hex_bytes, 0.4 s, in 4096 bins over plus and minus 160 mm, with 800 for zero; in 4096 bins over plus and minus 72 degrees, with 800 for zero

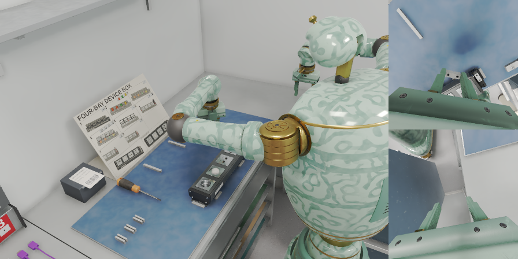R 455 786 1385, 1 100 0, -85 1 53, 61. L 13 791 1141, 0 100 0, 98 0 18, 34. Base. Camera 904, -4 56 83, 100 8 0

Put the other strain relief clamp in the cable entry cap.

8008008008008008007236A2C8A8C98077F9B55FF8800800800
